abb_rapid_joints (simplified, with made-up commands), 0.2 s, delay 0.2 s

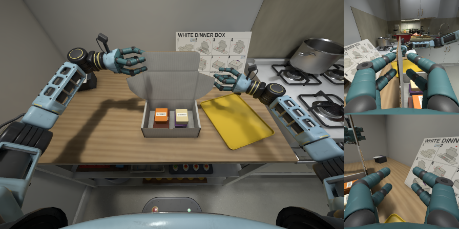R joints 34 51 -32 82 144 -44 5, 620 -212 1025, 56 83 -1, 83 -56 -1, 40, tips 18 -28 131, 19 28 131, -19 28 131, -19 -28 131. L joints 57 39 -40 72 141 -73 13, 566 104 1129, 0 -100 0, -100 0 -5, 20, tips 19 18 131, 19 -19 131, -19 -18 131, -19 17 131. Torso joints 680. Base. Head 0 52. Camera 130 -1 1373, 61 0 -79, 0 -100 0
T_ROB_R: MoveAbsJ [33.7,50.8,-32.0,81.7,143.7,-43.6,5.2], v10, fine, tool0;
T_ROB_R: g_MoveTo 40.5;
T_ROB_R: Set_thumb [18.4,-28.4,130.8];
T_ROB_R: Set_index [18.6,28.3,130.8];
T_ROB_R: Set_middle [-18.6,28.1,130.9];
T_ROB_R: Set_ring [-18.6,-27.9,131.0];
T_ROB_L: MoveAbsJ [57.3,38.5,-40.4,72.0,141.5,-73.0,13.2], v10, fine, tool0;
T_ROB_L: g_MoveTo 20.3;
T_ROB_L: Set_thumb [18.6,17.9,131.1];
T_ROB_L: Set_index [18.6,-18.5,131.2];
T_ROB_L: Set_middle [-18.6,-17.8,131.2];
T_ROB_L: Set_ring [-18.6,17.2,130.8];
Set_torso [679.7];
Set_base [0.0,0.0,0.0];
Set_head [-0.1,52.0];

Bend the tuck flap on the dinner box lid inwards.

T_ROB_R: MoveAbsJ [33.8,50.7,-32.0,81.7,143.6,-43.6,5.2], v10, fine, tool0;
T_ROB_R: g_MoveTo 40.6;
T_ROB_R: Set_thumb [18.4,-28.0,130.8];
T_ROB_R: Set_index [18.6,28.7,130.9];
T_ROB_R: Set_middle [-18.6,28.4,130.9];
T_ROB_R: Set_ring [-18.6,-28.3,131.1];
T_ROB_L: MoveAbsJ [48.0,40.1,-32.9,81.5,137.4,-71.2,-25.3], v200, fine, tool0;
T_ROB_L: g_MoveTo 0.0;
T_ROB_L: Set_thumb [18.6,4.4,126.5];
T_ROB_L: Set_index [18.6,0.9,123.7];
T_ROB_L: Set_middle [-18.6,1.5,123.5];
T_ROB_L: Set_ring [-18.6,-0.5,124.3];
